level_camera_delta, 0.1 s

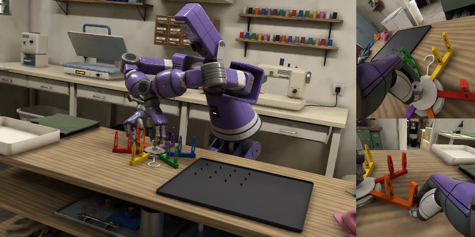R -145 474 1609, 25 89 -38, -84 0 -55, 2, tips 15 34 124, 16 58 125, 6 44 67, -10 36 61. L -57 429 1472, 0 100 1, -59 -1 81, 21, tips 15 -30 124, 23 -65 125, 6 -67 125, -10 -37 59. Base. Camera 489, 2 22 98, 100 -9 0

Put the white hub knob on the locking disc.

R500500500500500500498t501514495i502486495m500500500r500500500 L500500500500500500485t503477491i498511496m499513495r500500499 B500500500
